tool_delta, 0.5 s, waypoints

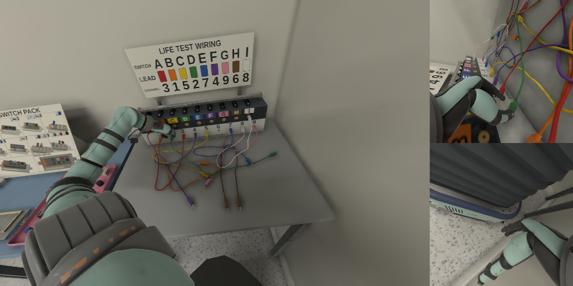R 220 964 -293, 19 88 -44, -23 47 85, 81, tips 13 -10 103, 18 89 104, 3 90 105. L -262 432 527, -1 91 42, -100 0 -3, 14, tips 13 -21 104, 12 -58 106, 5 -37 60. Base. Head 41 37. Camera 1347, -7 68 73, 100 10 0

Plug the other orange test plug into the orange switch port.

R500500500t500500500i500500500m500500500 L518456440485504467499t500500500i500501500m500500502 B500500500
